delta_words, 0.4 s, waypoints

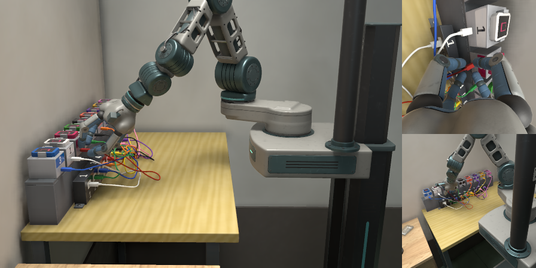R -306 346 1111, -71 71 1, -43 -43 79, 26, tips 0 -22 157, 25 0 158, 0 22 157, -22 0 157. Base. Camera 479, 0 27 96, 100 0 0

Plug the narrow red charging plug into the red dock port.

R down 2 near 1 tipaway 5 ccw 1 open 1t500500499i498500499m500501500r500500500
